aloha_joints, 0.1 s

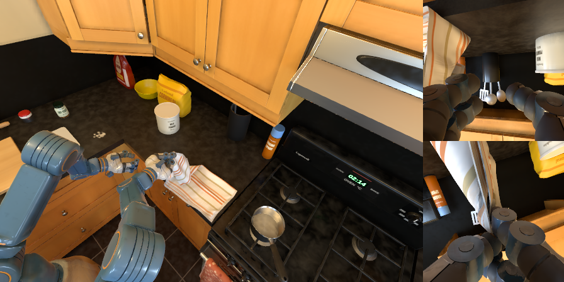R joints -19 52 22 103 34 -59 -119, 601 145 1181, 95 22 -22, -13 92 37, 0, tips 0 3 111, 23 1 115, -22 -7 110. L joints -13 47 -61 126 -49 -75 -63, 515 331 1065, 91 -19 -38, 21 98 0, 26, tips 0 25 116, 15 -24 117, -15 -24 117. Torso joints 270. Camera 296 -293 1870, 53 41 -74, 67 -74 8
[-0.234, 0.817, -1.064, 2.205, -0.847, -1.313, -1.103, 0.23, 0.000, 0.025, 0.116, 0.015, -0.024, 0.117, -0.015, -0.024, 0.117, -0.340, 0.912, 0.382, 1.800, 0.592, -1.022, -2.071, 0.00, 0.000, 0.003, 0.111, 0.023, 0.001, 0.115, -0.022, -0.007, 0.110, 0.270]

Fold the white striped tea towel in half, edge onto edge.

[-0.235, 0.817, -1.064, 2.206, -0.847, -1.312, -1.103, 0.23, 0.000, 0.026, 0.116, 0.015, -0.024, 0.118, -0.015, -0.023, 0.117, -0.410, 0.924, 0.336, 1.742, 0.585, -0.993, -2.201, 0.00, 0.000, 0.013, 0.102, 0.015, -0.010, 0.107, -0.016, -0.011, 0.108, 0.270]
